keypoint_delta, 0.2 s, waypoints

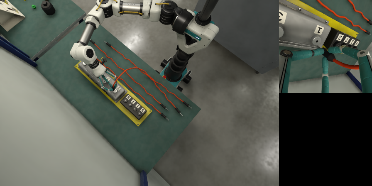R -180 1000 292, 38 83 -41, 56 -56 -61, 12, tips 0 -10 197, 12 6 198, -12 6 198. Camera 1141, 0 97 25, 100 0 0

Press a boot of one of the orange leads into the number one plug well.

R500500500496503504503496496t500505498i467494486m533492486
